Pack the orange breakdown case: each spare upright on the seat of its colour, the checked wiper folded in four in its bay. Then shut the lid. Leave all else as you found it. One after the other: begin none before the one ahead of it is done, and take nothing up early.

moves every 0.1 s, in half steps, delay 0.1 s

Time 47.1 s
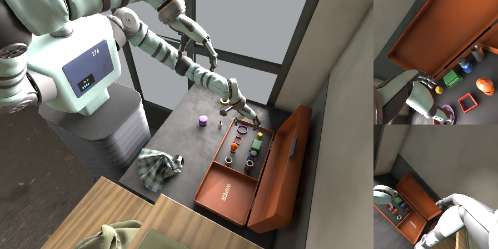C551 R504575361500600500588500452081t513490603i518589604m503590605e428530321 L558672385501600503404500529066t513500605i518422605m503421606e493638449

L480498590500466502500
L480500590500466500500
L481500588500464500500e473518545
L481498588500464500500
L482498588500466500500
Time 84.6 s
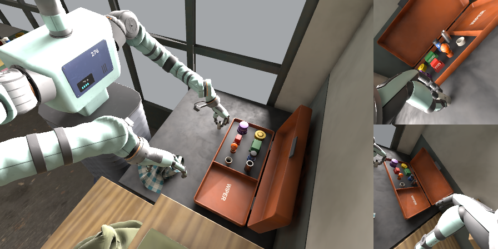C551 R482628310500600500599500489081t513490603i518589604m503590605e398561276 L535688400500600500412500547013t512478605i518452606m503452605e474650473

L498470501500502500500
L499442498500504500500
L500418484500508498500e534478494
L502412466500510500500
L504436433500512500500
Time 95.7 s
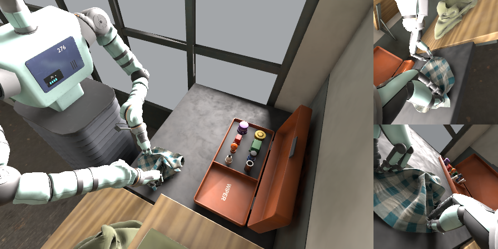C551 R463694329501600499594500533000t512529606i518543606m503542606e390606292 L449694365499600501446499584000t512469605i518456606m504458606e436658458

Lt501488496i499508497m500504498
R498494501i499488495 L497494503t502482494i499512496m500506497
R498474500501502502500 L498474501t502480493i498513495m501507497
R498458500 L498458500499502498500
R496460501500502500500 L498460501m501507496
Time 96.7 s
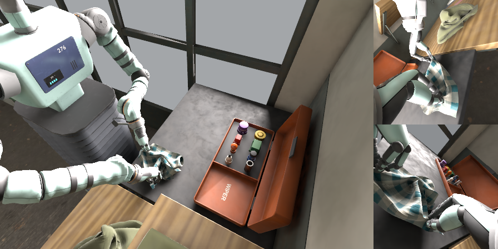C551 R462686329499600500595500531000t513530605i518542606m504542606e389599290 L449686365500600501447499585000t510469606i514457605m503459606e436658457

hold
hold
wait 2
R497478503500514500500 L503480503e511494498
R497460503500528500500 L507462506e516492496
R497452505500536500500 L508452510
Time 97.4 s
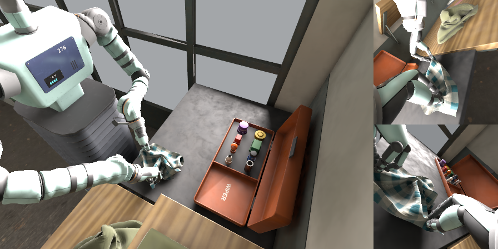C551 R462684329499600500596501527000t513530605i518542606m504542606e388599289 L449684365500600501447499585000t510469606i514457605m503459606e437657457

R493450513500536500500 L511452513
R492450515500536500500 L520448519
R492452517500536500500 L525446523
R491452518500536500500 L527446523
R489450518500536500500 L527446525
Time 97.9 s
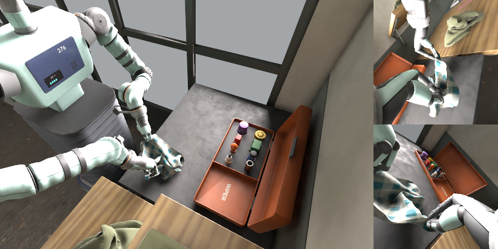C551 R461671332500600501600500493000t513530605i518542606m504542606e386597288 L454671369500600501447499585000t510469606i514457605m503459606e441655457

R489450518498536500500 L527446525
R489452518498536500500 L527446523
R490452516500538502500 L527446525
R492450517500536502500 L527446525498500500500
R491450518500536500500e535452525 L527446523
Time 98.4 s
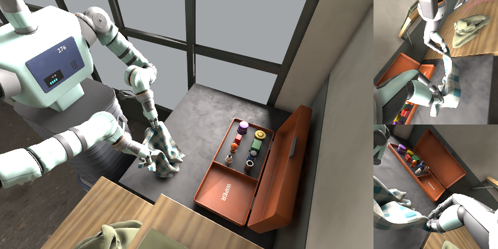C551 R458658336500600501591500459000t513530605i518542606m504542606e392590290 L462656376500600501447499585000t510469606i514457605m503459606e448651458

R489450518500536500500e538436532 L527444523
R490450516500536502500e536430538 L527446525
R490450516500536502500e533432541 L527446525
R491450518498536501500e529434542 L523448522
R492450517498536501500e525446541 L522454520
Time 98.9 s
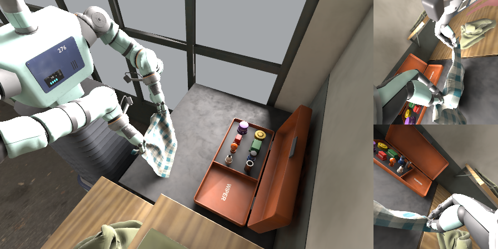C551 R456645341500600501572500431000t513530605i518542606m504542606e401573299 L470642382500600500447500585000t510469606i514457605m503459606e457644460

R490450516500536500500e518456535 L519460517
R488454516500536500500 L515468514
R491458512500530500500 L512472509
R493468511500522500500 L506480508
R495480505500512500500 L503488505
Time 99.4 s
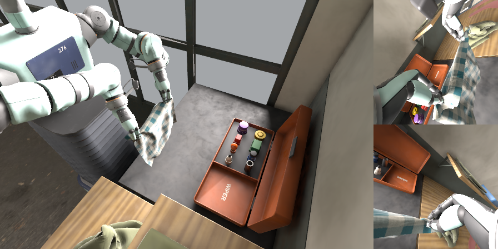C551 R454633345501600500546500411000t513530605i518542606m504542606e405561308 L476633386500600500447500585000t510469606i514457605m503459606e464636462

R498492501500506502500
L498496500
hold
hold
hold
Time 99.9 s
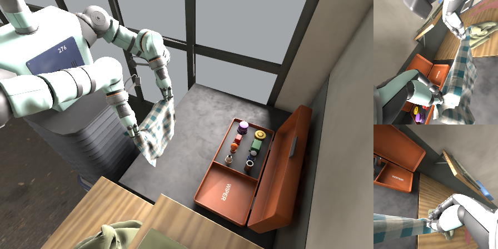C551 R454631346500600500540500408000t513530605i518542606m504542606e406560310 L476631387500600500447500585000t510469606i514457605m503459606e464635463

hold
R496498499 L496496499
hold
hold
hold
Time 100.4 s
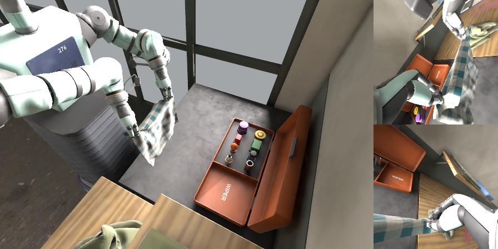C551 R454631345500600500540500408000t513530605i518542606m504542606e406560309 L476631387500600500447500585000t510469606i514457605m503459606e465635463

hold
hold
hold
hold
hold
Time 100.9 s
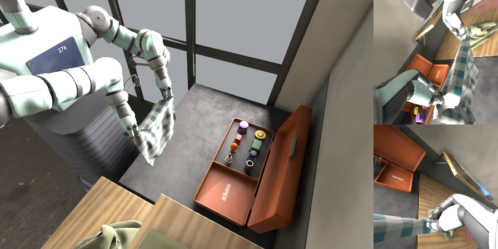C551 R454631345500600500540500408000t513530605i518542606m504542606e406560309 L476631387500600500447500585000t510469606i514457605m503459606e465635463

hold
hold
hold
hold
hold
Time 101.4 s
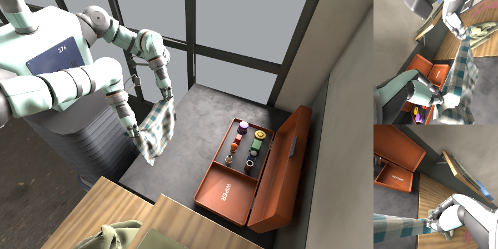C551 R454631345500600500540500408000t513530605i518542606m504542606e406560309 L476631387500600500447500585000t510469606i514457605m503459606e464635463

hold
hold
hold
hold
R503522497 L501522496500504498500
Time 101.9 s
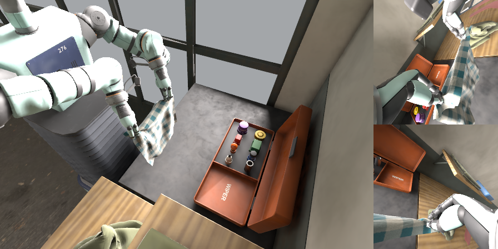C551 R454631345500600500540500408000t513530605i518542606m504542606e406560309 L476631387500600500447500585000t510469606i514457605m503459606e464635463

R510546492 L508548492
R522560487500498498500 L522560487500506500500
R533564481 L533564481500506500500
R543560476 L543560476500506498500e468532480
R550554471 L550552471499506498500
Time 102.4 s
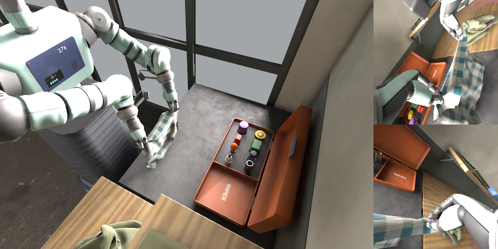C551 R460645342500600500541500409000t513530605i518542606m504542606e409569310 L482646383500600500451499587000t510469606i514457605m503459606e457643462

R555550470e517538514 L555550470499506498500
R555550470 L555550470499506498500
R555550470 L555548470499506498500
R555550468 L555548470500506500500
R555548470 L555546470500506500500
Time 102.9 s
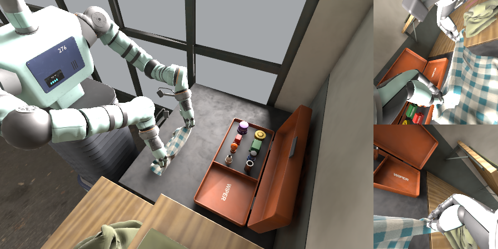C551 R476660334500600500540500409000t513530605i518542606m504542606e414580313 L498661375500600500457500590000t510469606i514457605m503459606e455645455

R550546471 L552544472499504498500
R538534478 L540532479499504498500
R524522485 L526520486
R512510493 L512508493
hold
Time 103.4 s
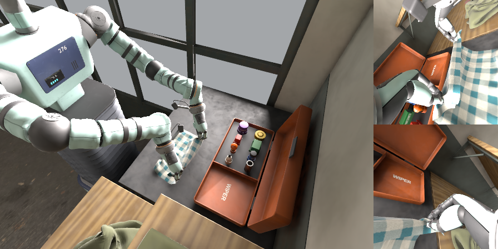C551 R487671328500600500540500409000t513530605i518542606m504542606e417592319 L509671369500600500460500592000t510469606i514457605m503459606e458642448

hold
R498496500
hold
hold
hold
R496478501 L496480501
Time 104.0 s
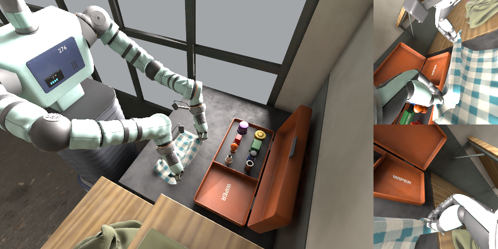C551 R487671327500600500541500409000t513530605i518542606m504542606e417593319 L509671369500600500460500592000t510469606i514457605m503459606e458642447

R495458503 L493462502
R493448502 L493452504
R493444502500502500500 L493452504
R493442502 L491450502
R493442502 L491448502
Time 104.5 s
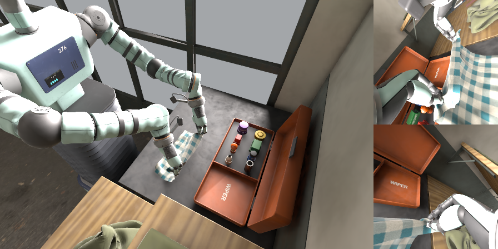C551 R486660328501600500540500408000t513530605i518542606m504542606e416585317 L508661369500600500460500592000t510469606i514457605m503459606e460640448

R495442503500500502500 L491450504
R493444502 L493456504
R495456503 L493462502500502500500e506490491
R496468501 L494470501
R496482501 L496482501
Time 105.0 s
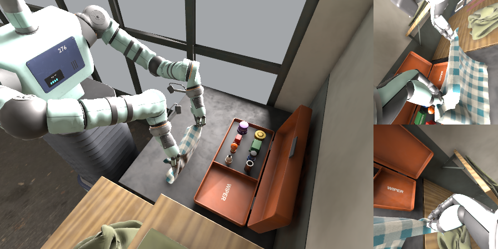C551 R485646329500600500540500408000t513530605i518542606m504542606e415575316 L506650370500600500461500592000t510469606i514457605m503459606e462637448

R496492499
R498496500 L498496500
hold
hold
hold
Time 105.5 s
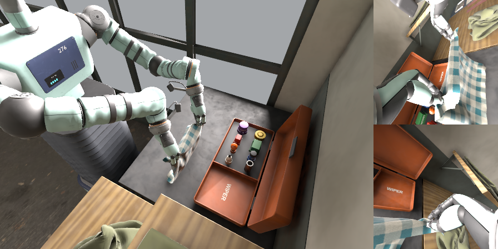C551 R485645329500600500540500408000t513530605i518542606m504542606e414574316 L506649370500600500461500592000t510469606i514457605m503459606e463636448

hold
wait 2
R509512498e507526506 L509510498
R522528495 L521526497
R531538493 L532538495
R536542494 L536542494
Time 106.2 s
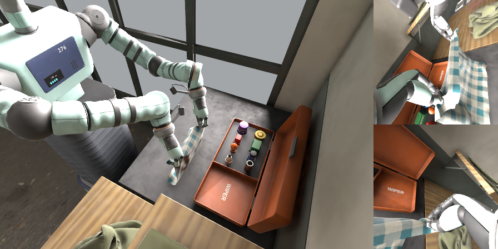C551 R489649328499600500540500408000t513530605i518542606m504542606e416578317 L510653370500600500461500592000t510469606i514457605m503459606e463636447

R536544494 L536542494
R534546494500502498500 L536542494500500500500
R534546494 L536542494
R534542496499500498500 L534540494
R526532496 L526530496
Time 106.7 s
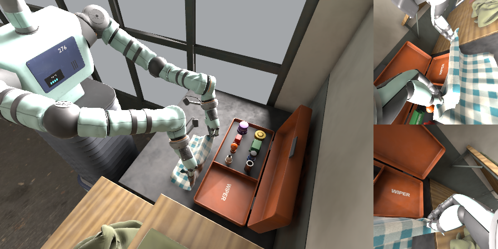C551 R499663326499600500539501408000t513530605i518542606m504542606e421592328 L521666368499600500461500592000t510469606i514457605m503459606e463634442

R515520497 L515518499
R504508499 L506508499
R498500500
hold
hold
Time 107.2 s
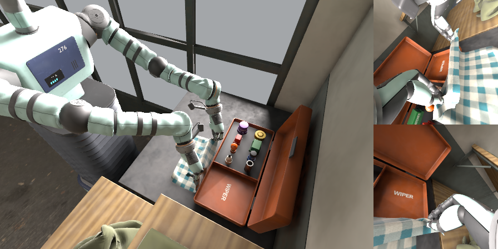C551 R503667326500600500539500408000t513530605i518542606m504542606e422600338 L524670367500600500461500592000t510469606i514457605m503459606e464632439

hold
hold
hold
R492494500
hold
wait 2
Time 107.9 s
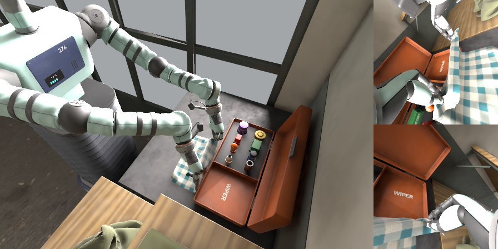C551 R503667326500600500539500408000t513530605i518542606m504542606e422599337 L524670367500600500461500592000t510469606i514457605m503459606e464632439

hold
R476508515500502500500 L480502514
R456522530500504500500 L462508528500502500500
R443534538502506500500 L451518533500504500500
R441542537502506500500 L446528534500506500500
R447548532500506500500 L451536533500506500500
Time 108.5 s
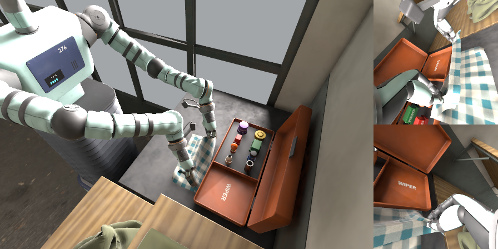C551 R494673332500600500536500407000t513530605i518542606m504542606e421598331 L516674373500600500462500593000t510469606i514457605m503459606e461638446

R454550528500506500500 L458542527
R464550522 L469544519500504500500
R470550515501502502500 L474542512
R479542511501502502500 L482536506
R484532506500502500500 L489528503
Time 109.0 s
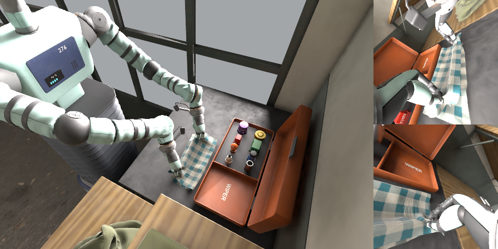C551 R484688339500600500533500406000t513530605i518542606m504542606e420604331 L508686379500600500466500594000t510469606i514457605m503459606e453647455

R491516502e495524505 L493516502500502500500
R496504501
hold
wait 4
R499498498
hold
